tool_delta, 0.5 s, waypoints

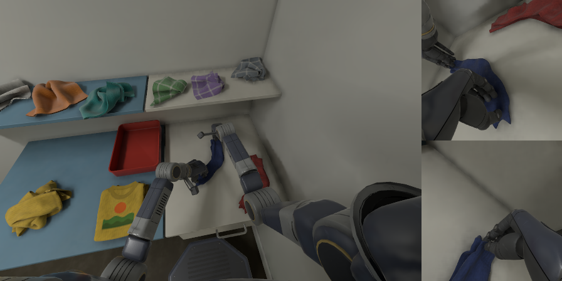R 25 691 548, -1 100 7, -17 -7 98, 0, tips 15 43 125, 22 53 127, 2 49 126, -12 47 121, -27 49 109. L -52 712 324, 1 100 1, -72 2 -69, 23, tips 15 -28 124, 21 -65 126, 4 -66 126, -12 -67 122, -28 -69 109. Base. Head -10 52. Camera 1490, 0 79 61, 100 0 0

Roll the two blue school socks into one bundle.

R500500500t506541475i496474487m504487493r500500500l500501500 L501500503500500500496t500495500i500501500m500503500r500505500l500505500
